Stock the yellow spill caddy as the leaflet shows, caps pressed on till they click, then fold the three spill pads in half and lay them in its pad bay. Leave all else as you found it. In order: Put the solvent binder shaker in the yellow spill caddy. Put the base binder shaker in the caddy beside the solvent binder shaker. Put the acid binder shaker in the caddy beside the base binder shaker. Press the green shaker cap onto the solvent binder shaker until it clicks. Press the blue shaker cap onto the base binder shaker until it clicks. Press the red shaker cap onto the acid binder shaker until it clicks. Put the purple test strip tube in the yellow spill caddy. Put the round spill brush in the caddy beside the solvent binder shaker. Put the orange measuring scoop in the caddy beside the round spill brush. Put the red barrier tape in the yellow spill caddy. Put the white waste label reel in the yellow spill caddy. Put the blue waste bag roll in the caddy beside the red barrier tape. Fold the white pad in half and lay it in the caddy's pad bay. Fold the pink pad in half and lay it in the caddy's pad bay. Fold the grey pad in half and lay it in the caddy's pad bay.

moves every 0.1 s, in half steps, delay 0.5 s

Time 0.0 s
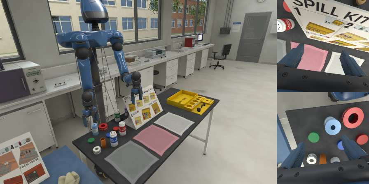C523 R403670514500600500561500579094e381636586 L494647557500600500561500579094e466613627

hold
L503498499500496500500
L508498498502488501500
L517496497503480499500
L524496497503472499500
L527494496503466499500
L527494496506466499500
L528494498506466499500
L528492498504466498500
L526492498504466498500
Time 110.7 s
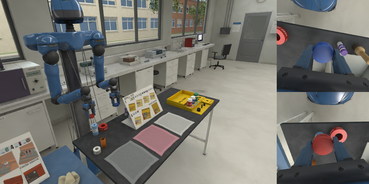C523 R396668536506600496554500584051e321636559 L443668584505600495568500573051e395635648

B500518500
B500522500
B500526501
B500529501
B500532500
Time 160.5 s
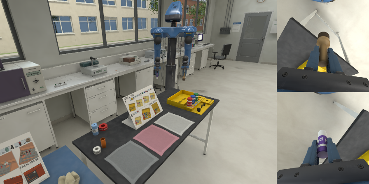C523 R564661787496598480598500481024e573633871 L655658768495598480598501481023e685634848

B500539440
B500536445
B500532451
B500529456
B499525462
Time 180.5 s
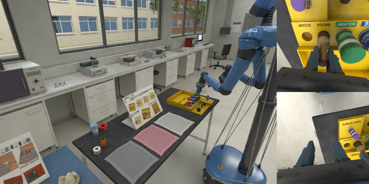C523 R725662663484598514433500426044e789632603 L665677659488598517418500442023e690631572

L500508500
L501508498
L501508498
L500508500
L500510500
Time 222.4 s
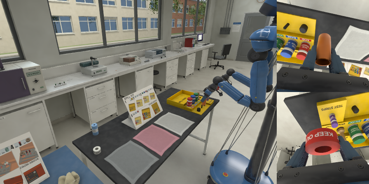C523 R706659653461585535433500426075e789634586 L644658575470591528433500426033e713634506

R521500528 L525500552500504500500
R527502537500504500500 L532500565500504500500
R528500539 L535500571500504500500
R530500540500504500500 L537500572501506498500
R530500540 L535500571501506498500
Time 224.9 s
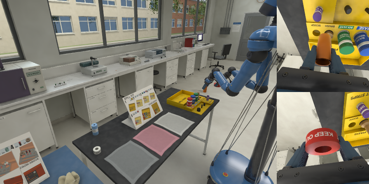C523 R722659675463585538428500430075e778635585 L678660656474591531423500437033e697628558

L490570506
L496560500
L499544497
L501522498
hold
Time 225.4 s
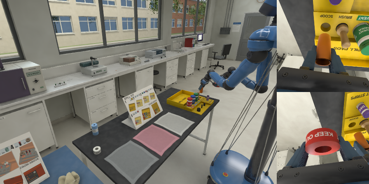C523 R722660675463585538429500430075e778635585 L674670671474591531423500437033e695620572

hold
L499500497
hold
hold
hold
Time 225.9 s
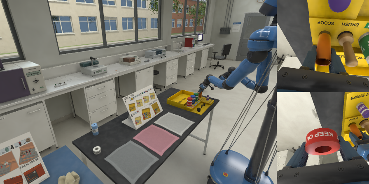C523 R722659675463585538429500430075e778635585 L674682671474591532423500437033e695619573

R500500500 L497498501
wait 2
R498498499
hold
L503500499
L503502499
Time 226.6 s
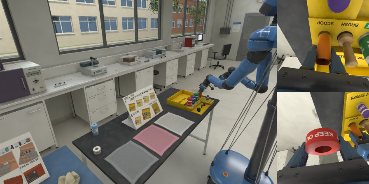C523 R722660675463585538428500430075e778635585 L673682671474591532423500437033e695619573

L503504499
L503506499
L502508501
L500508500
L500508500
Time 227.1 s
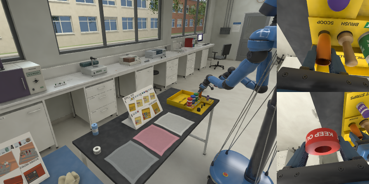C523 R722660675463585538429500430075e778635585 L673682671474591532423500437033e695619573

L500510500
L500508500
L501508498
L501508498
L500508500
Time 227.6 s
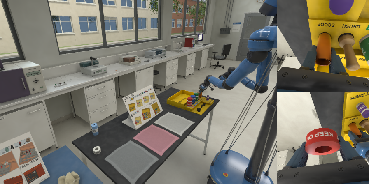C523 R722659675463585538429500430075e778635585 L674684671474591532423500437033e695618574

L500508500
L498508499
L498508499
L500508500
L500508500
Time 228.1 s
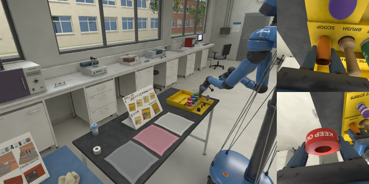C523 R722660675463585538429500430075e778635585 L674687671474591532423500437033e695618574

L500508500
L500508500
L500508500
L501508498
L501508498
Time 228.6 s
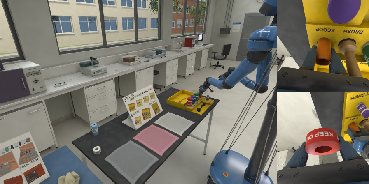C523 R722660675463585538429500430075e778635585 L674690671474591532423500437033e695618575

L500500500
hold
hold
hold
hold
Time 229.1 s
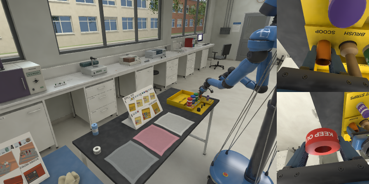C523 R722659675463585538429500430075e778635585 L674691671474591532423500437033e695617576

hold
L500500500500500500510
L501500498
hold
hold
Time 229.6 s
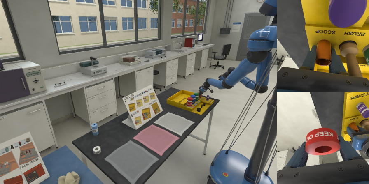C523 R722660675463585538429500430075e778635585 L674691671474591532423500437033e695617576

hold
hold
hold
hold
hold
L500496500
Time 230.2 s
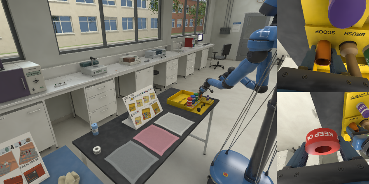C523 R722660675463585538429500430075e778635586 L674691671474591532423500437043e695617575

L502480497
L507458492
L511436485
L513422478
L514426457
L514438436
L512448424
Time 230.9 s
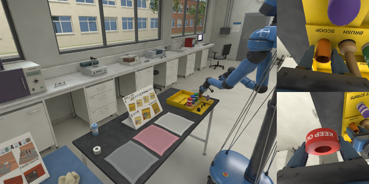C523 R722660675463585538429500430075e778635585 L674688671474591532423500437043e695618575

L507452421
L492466419498498499500
L477482417497496498500
L464492414
R497500498 L458496413497496501500
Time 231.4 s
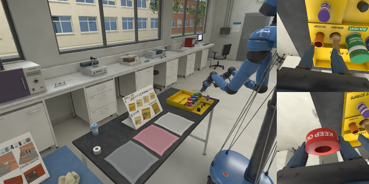C523 R722660675463585538429500430075e778635586 L678670659474591532423500437043e697625563

R487502486500498500500 L456498412497496498500
R475506471500494500500 L458498413497496498500
R459510455500488500500 L457498415498494499500
R447514444500486500500 L457498415498494499500
R441516438500486500500 L458496413497496498500
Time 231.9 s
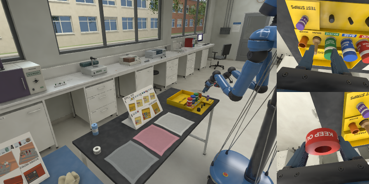C523 R722660675463585538429500430075e778635585 L673663636475592531424500435043e696633545

R441516438500486500500 L458496413497496498500
R441516438499484502500 L457498415497496498500
R441516438499484502500 L459498416497496501500
R443516439500486500500 L459496416497496501500
R443516439500486500500 L457496415497496498500
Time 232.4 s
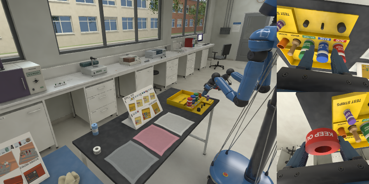C523 R711663664460585535435500424075e783634584 L661662612475593528427501432043e697636527

R441516438499484502500 L457498415497496498500
R441516438499484502500 L457496415498496499500
R443516439500486500500 L459496416498494499500
R441516438500486500500 L459498416496494500500
R440516440500486500500 L457498415496496500500
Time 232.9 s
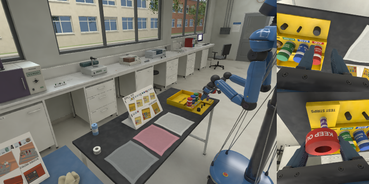C523 R695667647456585529446501416075e788634589 L649661589476594525429500430043e703636513

R441516442499490502500 L459496416497496498500
R437516445499494502500 L466496431
R435516448 L476498454
R435516448 L486500476497498501500
R437516449
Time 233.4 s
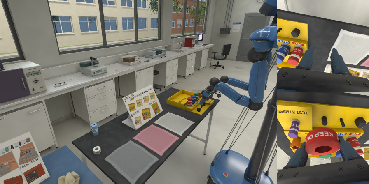C523 R679672630452585523458501409075e784635596 L638660565477595522432500427043e712635510

R437514449
R439518450
R450530459
R465542473
R482546487
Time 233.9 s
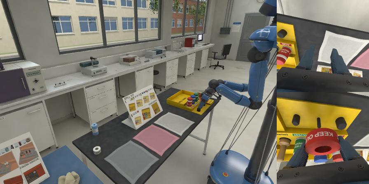C523 R661677615451584521461501408075e771637600 L631660551477595520433500425043e714635514

R498540496
R503522499
hold
hold
hold
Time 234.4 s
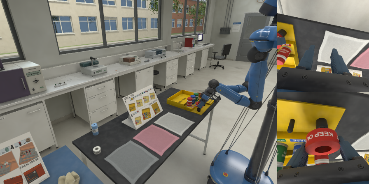C523 R647686604451584521461500408075e756635599 L631660551477595520434499425043e714635514

R500500500
R500502500
R500504500
R501506498
R501506498
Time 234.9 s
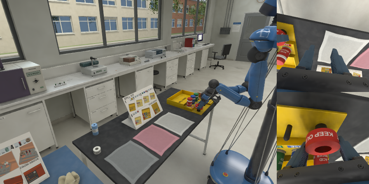C523 R647690604451584521461500408075e756635599 L631660551477595520434499425043e714635514

R500508500
R500510500
R500508500
R500508500
R500508500
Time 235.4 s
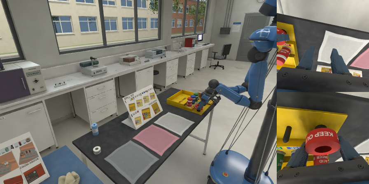C523 R647692604451584521461500408075e756635599 L631660551477595520434499425043e714635514

R500508500
R500508500
R500510500
R502510501
R503508499
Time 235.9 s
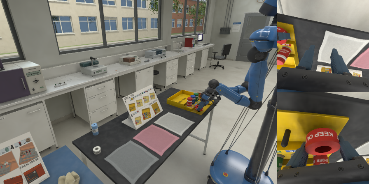C523 R647694604451584521461500408075e755635599 L631660551477595520434499425043e714635514

R501508498
R500510500
R500508500
R500508500
R500508500
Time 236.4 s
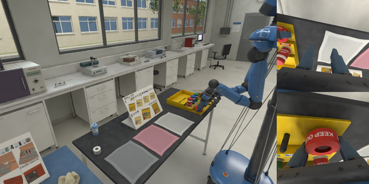C523 R647697604451584521461500408075e755635599 L631660551477595520434499425043e714635514

R500498500
hold
hold
R500500500
hold
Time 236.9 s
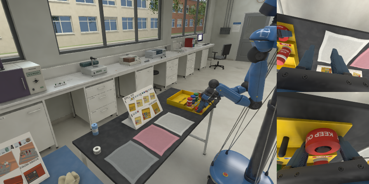C523 R647699604450584520461500408075e755635599 L631660551477595520434499425043e714635514

hold
R500500500500500500511
R500500500
hold
hold
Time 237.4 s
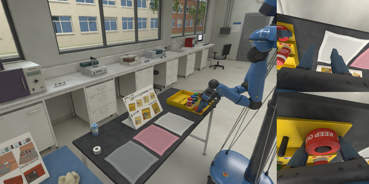C523 R647699604451584521461500408075e754635599 L631660551477595520434499425043e714635514

hold
hold
hold
hold
R504480498
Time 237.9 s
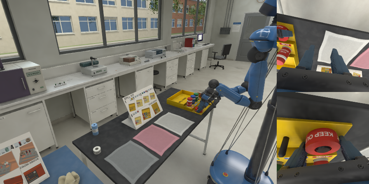C523 R647699604451584521461500408086e755635599 L631660551477595520434499425043e714635514

R512458495
R520440498
R530430504
R543436521
R556450539
R563458551
R564462553 L501500503
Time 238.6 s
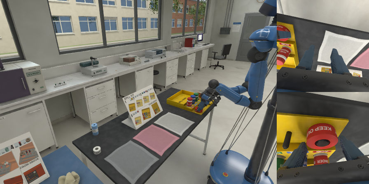C523 R649693603451584521461500408086e756635599 L631660551477595520434499425043e714635514

R564464553 L506498510502500501500
R564464553501502498500 L513498521
R563468558501510498500 L521498535502500504500
R563472562500516500500 L527498546504500505500
R564474565500518500500 L529498549506500506500
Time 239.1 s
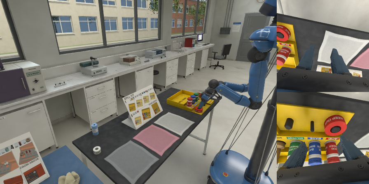C523 R663677612450584520462500408086e770637600 L631660551477595520434499425043e714635514

R564476565501520498500 L528496551506500506500
R562476564501520498500 L526496550506500506500
R564476565500520500500 L525498549505500503500
R564476565500520500500 L522498538505500503500
R561478561501518498500 L516498528
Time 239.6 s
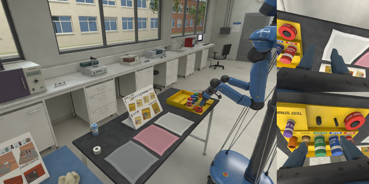C523 R681668628452585524454500411086e784636597 L636659560474594522434499425043e715635511

R549482552501516498500 L508498514
R536486537500512500500
R518492520 L500500500
R506498506501502498500
hold
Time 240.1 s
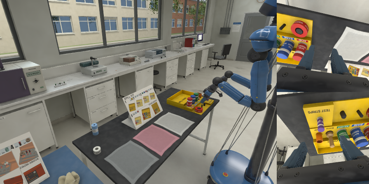C523 R698662646458585532439499421086e790634590 L643659573470592526434500425043e714634506

L500500500
hold
hold
hold
R499500502 L502500501
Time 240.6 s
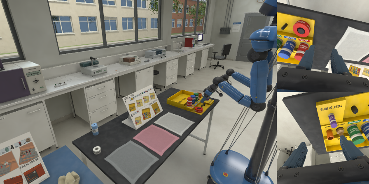C523 R705659653461585535434500425086e789634586 L643659574470592527434500425043e713634505

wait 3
B500501500
B500503500
B500507500
L498500499 B501511500
B501515500
B501519500
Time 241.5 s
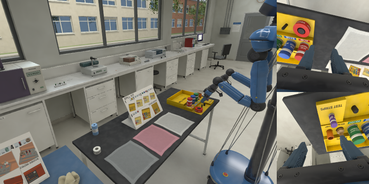C523 R705659653461585535434500425086e789634587 L643659574470592527434500425043e713634505

B501522500
B502525499
B502529499
B502532500
B502535500
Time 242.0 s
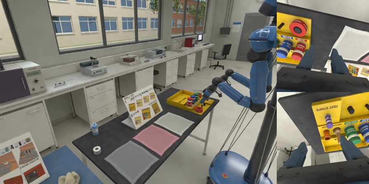C523 R701659649461585535434500425086e785634583 L640659570470592527434500425043e710634502

B502538500
B502541500
B502544500
B503547499
B503549499
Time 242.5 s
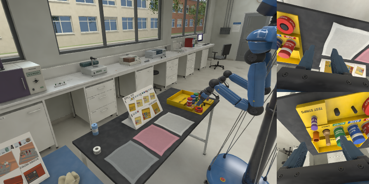C523 R690659638461585535434500425086e775634573 L628659559470592527434500425043e699634492

B503551499
B503553500
B503555500
B503556499
B503558499
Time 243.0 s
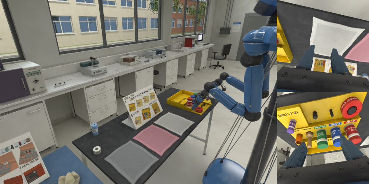C523 R673659621461585535433500425086e758634556 L611659542470591527434500425043e683634475

B503560500
B503561500
B504561499
B504562499
B504563499
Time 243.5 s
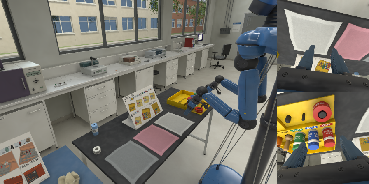C523 R652659600461585535433500425086e737634535 L590659521470592527433500425043e661634454

B503563500
B503562500
B503562499
B504562499
B504561500
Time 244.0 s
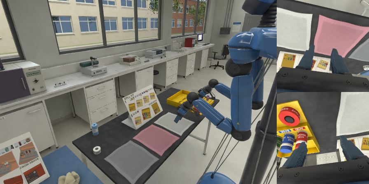C523 R627659576461585535433500426086e713634511 L565659497470592527433500426043e637634430

B503560500
B503559499
B503557499
R503500499 B503555499
B503554500
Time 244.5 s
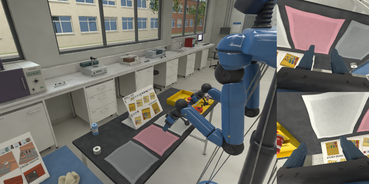C523 R603659551461585535433500426086e688634487 L541659473470591527433500426043e612634406

B503552500
B503550500
B503548499
B503545499
B503542499
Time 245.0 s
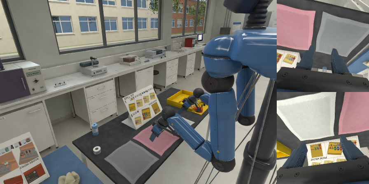C523 R580659529461585535433500426086e665634464 L518659451470592527433500426043e589634383

B502539500
B502536500
B502533500
B502530500
B501527500
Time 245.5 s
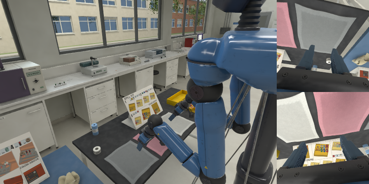C523 R561659510461585535433500426086e646634444 L498659432470592527433500426043e569634364

B501524500
B501520499
B501516499
B501512500
B501509501
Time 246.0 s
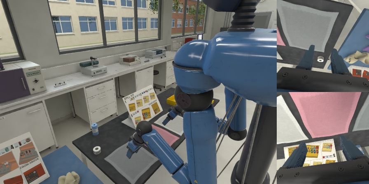C523 R548659497461585535433500426086e632634431 L485659419470592527433500426043e555634351

B500505500
B500504502
B504511513
B510524530
B516538545
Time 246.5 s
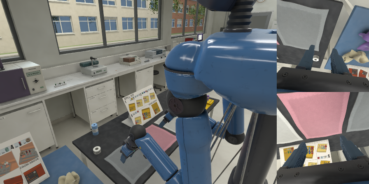C523 R541659491461585536433500426086e624634423 L478659413470592527433500426043e548634343

B519547554
B519549557
B517544552
B513533540
B507518523
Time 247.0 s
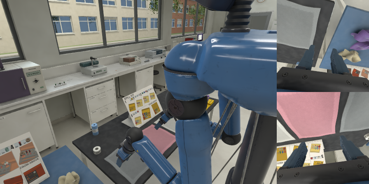C523 R530659485458585533437499422086e617634422 L472658403468591525437499422043e544634338

hold
hold
hold
hold
hold
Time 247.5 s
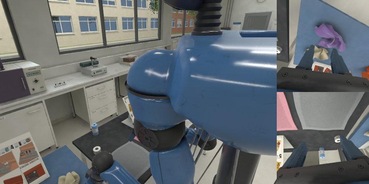C523 R486659459455585526453501412086e586634415 L444660368465592520453501412043e530634319

hold
hold
hold
hold
hold
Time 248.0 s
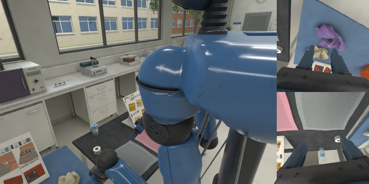C523 R489660461454585524453500412086e585634415 L447658370464591518453499412043e531634318

R482502510500500500493 L488504516500502500527
R458506521 L472508532500504500500
R434510534501502501500 L460512550500508500500
R422512544 L452514565501510501500
R418508551500502503493 L451510575501510501500
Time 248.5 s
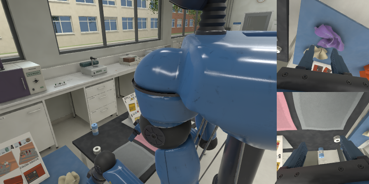C523 R488659460454585525453500412086e585634415 L446659369464591519453500412043e530634318

R419502553502502504500 L455506579500512500500
R419496553502502504496 L458502579500512500500
R420492551 L461498579501510501500
R422486553501502501500 L463494579501510501500
R423482554503502503500 L463492579501510501500
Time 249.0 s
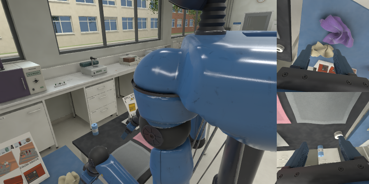C523 R473662468453585526452500412073e572636420 L437662381465591521448500415064e520636324

R423478554 L466488581501510501500
R425474555500502503500 L472486584501510501500
R429466557502502504500 L476482583501510501500
R432462557503502503500 L479478582503510500500
R433458555503502503500 L482474582503510500500
